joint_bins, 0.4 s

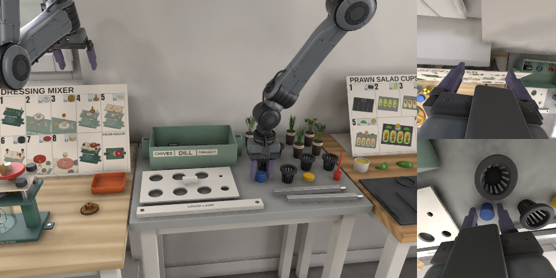R joints 19 53 -93 86 -19 -30 97, 175 -333 23, 0 1 -100, 8 -100 -1, 46. L joints -21 6 -6 132 35 -91 -26, 356 270 332, 34 0 -94, 0 -100 0, 94. Torso joints 708. Base. Camera -758 -154 617, 89 -1 -45, 0 -100 1

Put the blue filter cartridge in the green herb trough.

128 128 128 128 128 128 128 54 128 128 128 128 128 128 128 255 128 128 128 128
